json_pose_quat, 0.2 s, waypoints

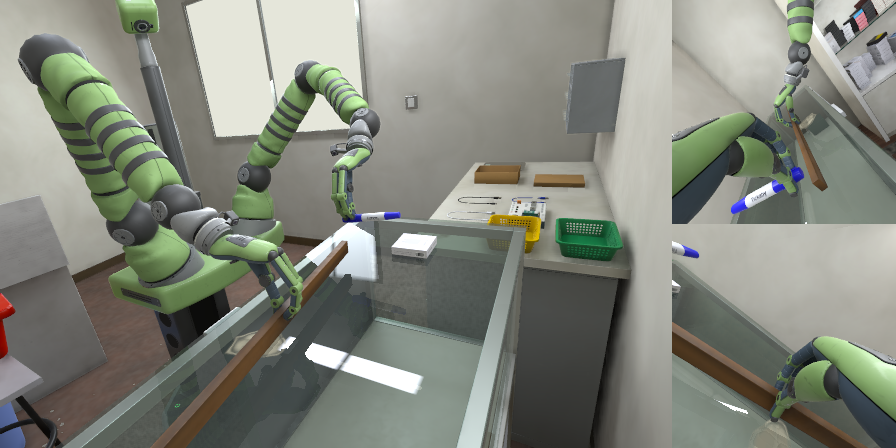R 624 -341 52, 33 -3 -94, 94 11 32, 13, tips 15 26 147, 23 54 144, 6 55 143. L 610 -50 118, 18 -33 -93, -5 94 -34, 13, tips 15 -27 147, 23 -55 144, 6 -56 143. Camera 989 -716 385, -50 79 -35, 86 49 -12
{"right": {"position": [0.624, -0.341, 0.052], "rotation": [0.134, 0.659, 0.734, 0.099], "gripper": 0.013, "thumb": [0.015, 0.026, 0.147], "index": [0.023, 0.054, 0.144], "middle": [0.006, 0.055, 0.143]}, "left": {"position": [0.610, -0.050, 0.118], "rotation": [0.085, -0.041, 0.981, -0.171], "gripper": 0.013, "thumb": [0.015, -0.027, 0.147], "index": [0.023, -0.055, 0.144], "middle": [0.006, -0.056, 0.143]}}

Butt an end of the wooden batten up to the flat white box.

{"right": {"position": [0.674, -0.313, 0.053], "rotation": [0.141, 0.677, 0.716, 0.094], "gripper": 0.000, "thumb": [0.016, 0.037, 0.147], "index": [0.022, 0.047, 0.141], "middle": [0.005, 0.051, 0.141]}, "left": {"position": [0.610, -0.049, 0.118], "gripper": 0.000, "thumb": [0.017, -0.041, 0.146], "index": [0.021, -0.046, 0.140], "middle": [0.006, -0.051, 0.142]}}
